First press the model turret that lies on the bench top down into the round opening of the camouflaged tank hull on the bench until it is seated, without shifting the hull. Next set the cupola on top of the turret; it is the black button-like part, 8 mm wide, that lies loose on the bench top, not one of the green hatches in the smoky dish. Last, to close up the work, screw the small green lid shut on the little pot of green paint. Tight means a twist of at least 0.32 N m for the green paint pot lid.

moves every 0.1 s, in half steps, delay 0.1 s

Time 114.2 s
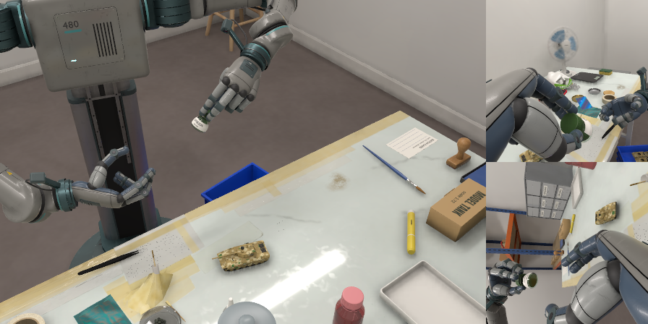C539 R445661446562459566577547457055t515512622i524583623m506582623r491532578l482532570e332622455 L481642464439575473499533594021t515472622i524437623m507435622r492471564l483469556e519625585

R569506542560504495500
R562506540554502496500 L500500500500498500500
R550504534545502498500
R536502525533502499500e527526500
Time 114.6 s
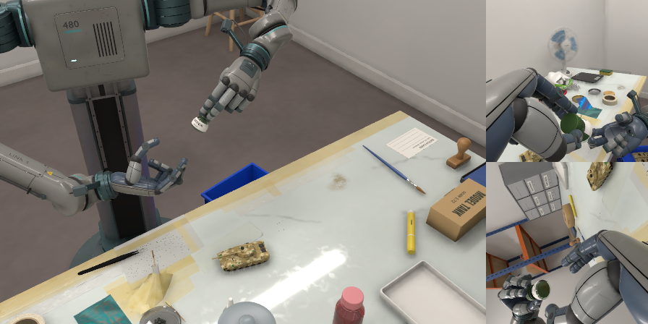C539 R460661454561432540578559479055t515512622i524583623m506582623r491532578l482532570e341633454 L481642464439574473499533594021t515472622i524437623m507435622r492471564l483469556e519625586

R522502516520502498500e518514500
R510500506e508506500
R502500502
hold
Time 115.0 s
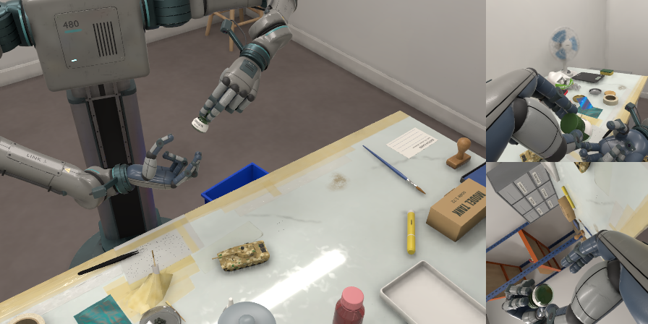C539 R466661458561425527579560489055t515512622i524583623m506582623r491532578l482532570e345636454 L481642464439574473499533594021t515472622i524437623m507435622r492471564l483469556e519625586

hold
R514484509t500504500i500495500m500496500
R527466519
R531460520t500504500i500496500
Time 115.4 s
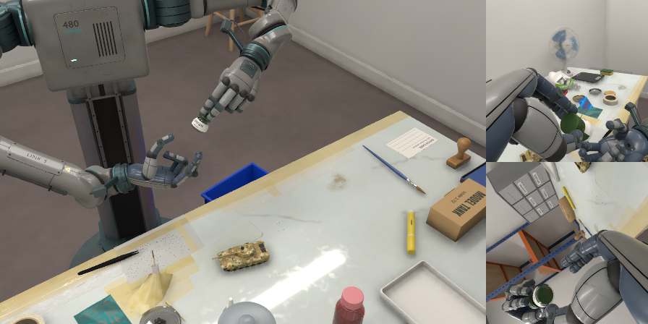C539 R467660458561426527579560489054t515513622i524582623m506582623r491532578l482532570e345636454 L481642464439574473499533594021t515472622i524437623m507435622r492471564l483469556e519625586

R528464516i500499500
R521474512t500507499i500497500m500497499r500499497l501500498 Lt503485495m499506498
R514482507t500499500i500499500m500499500r500499500l501501501
R507492505t500504500i500496500m500496500r500499498l501500499
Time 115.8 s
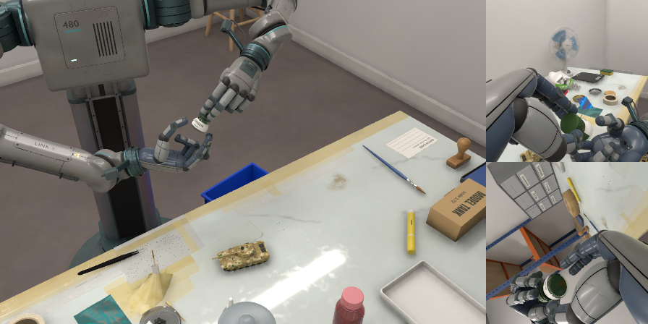C539 R473653462561426528579560488045t515518622i524578623m506578623r491532578l482532570e348634454 L481642464439574473499533594021t515472622i524437623m506435622r492471564l483469556e519625586

R502496502t500498501i500501500m500501501r500500501l500501502
Ri500502500
hold
Lt501486496
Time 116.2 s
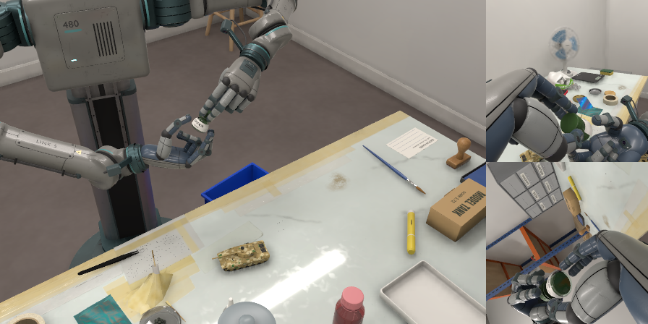C539 R474651462561426527579560488044t515518622i524577623m506577623r491531578l482532570e348634453 L481642464439574473499533594020t516471622i524437623m506435622r492471564l483469556e519625586

hold
Rt500506500i500495500m500494500
hold
R502500500i500495500m500494500
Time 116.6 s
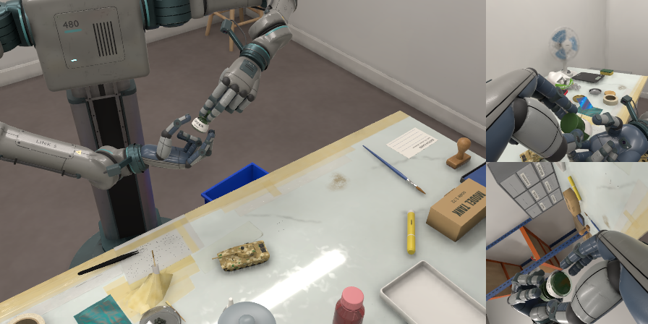C539 R474651462561426527579560488043t515519622i524577623m506577623r491531578l482533570e348634453 L481642464439574473499533594021t516471622i524437623m506435622r492471564l483469556e519625586

Rt500505500i500495500m500494500
Rt499504500i500495500m500494500
Rt499505500i500495500m500494500
Rt500500499i500494500m500494500
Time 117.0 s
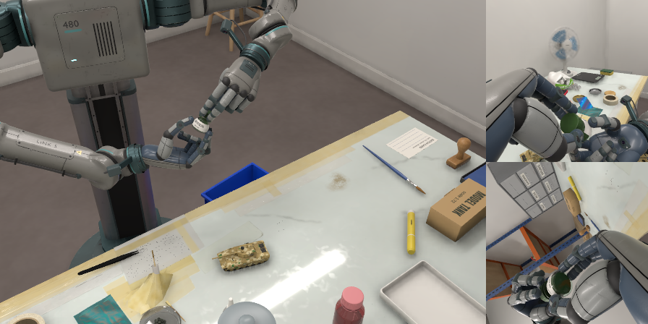C539 R474651462561426527579560488030t515525623i524570623m506569623r491531578l482533570e349634453 L481642464439574473499533594021t516471622i524437623m506435622r492471564l483469556e519625586

Rt500504499i500498500m500498499
Rt501511497i499496499m500496498r500499497l501499499
Rt501518495i499495498m500495497r500499496l501499496
Rt501518494i499493498m500493497l502499496
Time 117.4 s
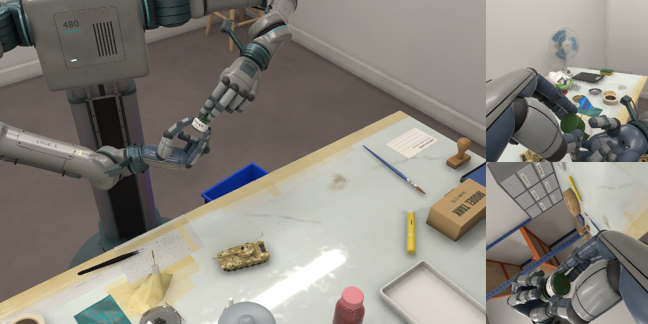C539 R474651462561426527579560488027t515525622i524568623m506567623r491531578l482532570e349634453 L481642464439574473499533594021t516471622i524437623m506435622r492471564l483469556e519625586

Rt501516495i499492498m500492497r500499496l502500496
Rr500499496l502500496
Ri499491499r500499496l501499496 Lt500486496i498509498
Rr500499496l501499496
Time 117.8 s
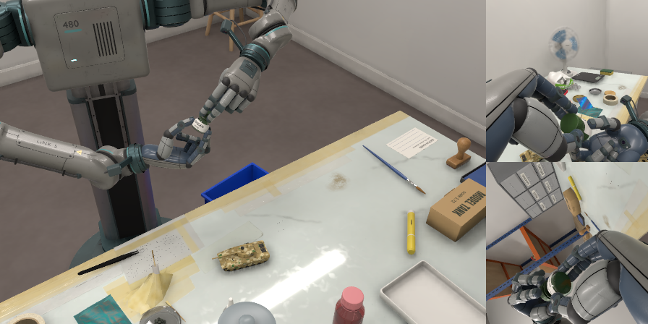C539 R474651462561426527579560488025t515527622i524568623m506566623r491530574l483532565e349634453 L481643464439574473499533594021t516471622i524437623m506435622r492471564l483469556e519625586

Rr500499496l500499496
hold
Rr500499496l500500497
Rt502515495r500499496
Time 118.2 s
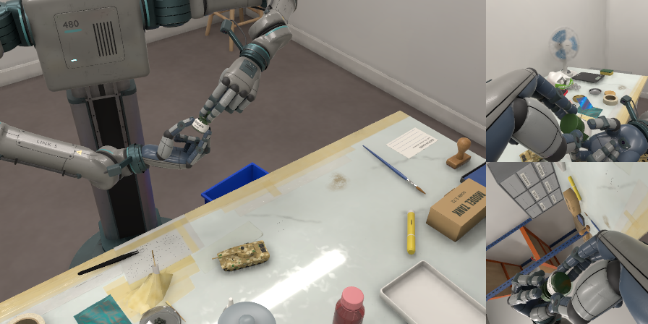C539 R474651462561426527579560488025t515527622i524568623m506566623r492528569l483530559e349634453 L481642464439574473499533594021t515472622i523437623m506435622r492471564l483469556e519625586

hold
Rr500500497l500501499
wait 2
Rt504524492i498487497m499487496r500501498l501500501 Lt502477491i498513496m500510496r500499499l501500502
Rt505532486i497482495m499483493 L500500500498502500500t504468485i497518494m500515494
Rt505533486i497481495m499483493r500501498 L500498500491512496500t504467485l501500501
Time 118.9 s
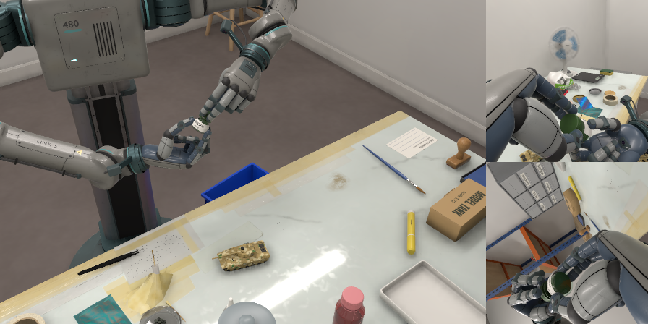C539 R474651462561426527579560488025t515527622i524568623m506566623r492528565l483531557e349634453 L481642464439574473499533594020t515472622i523437623m506435622r492471565l483469556e519625586

Rt505534485i497481495m500483493 L500498500484520491500i497518494m500516494r500500498
L502498500480524492500
Rm500484493r500500498 L502500502478526493500
L500500502477526491500
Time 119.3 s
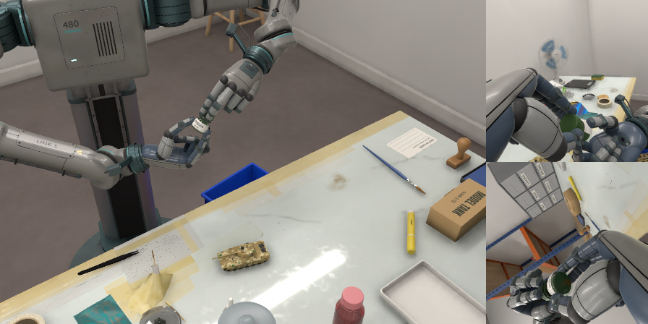C539 R474651462561426527579560488023t515527622i524567623m506564623r492529565l483531557e349634453 L481642464439574473512543589019t516471622i522438623m506435623r492471565l484469557e519625584

L500500502479526490500
Rt507535484 L500498500479526490500t499468485
L502500500479526490500
L502500502477526491500
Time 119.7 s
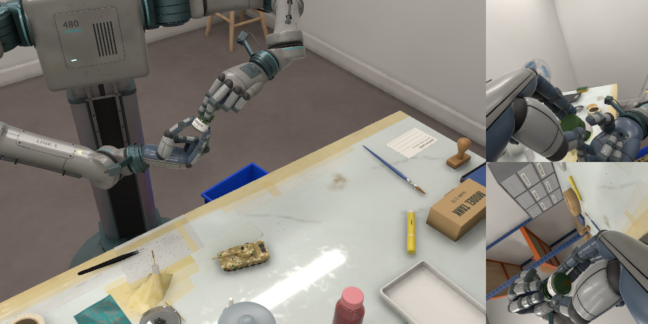C539 R474651462561426527579560488023t512527622i524566623m506564623r492529565l483531557e349634453 L481643464439574473533555577018t519471622i522438623m506437622r492471565l484469557e520625580

Rt510535484 L500498502477526491500t496468485m500513494
L500498500479526490500
R498502500 L502500500479526490500
R498502500t513535483 L502500500477528491500t494468485
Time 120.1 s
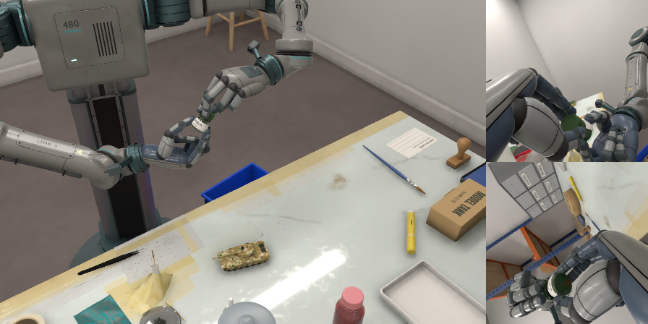C539 R474651462561426527579560488023t510528622i525566623m506565623r492529565l483531557e349634453 L481643464439575473550563559018t520471622i522438623m506437622r492471565l484469557e522623575

R498502500502498502500 L502500502480526492500
L502498502484520493500t492468485i499519494
Rt515534483i496481494 L500498500489514496500
L500498500493510497500t490468485
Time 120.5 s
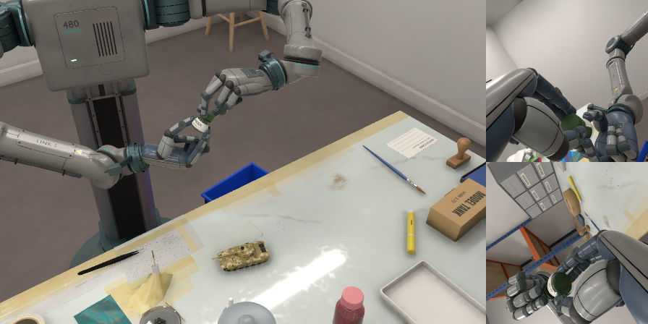C539 R474651462561426527579560488022t510528622i525566623m507564623r492529565l483531557e348634453 L481643464439574473563567540018t521470622i522437623m506437622r492471565l484469557e523622569

L502498502493510495500
L502498502491510496500
Rt514532484i496478493m499490495 L502498502493510495500t493468485i499517495m500515494
L500498502493510495500
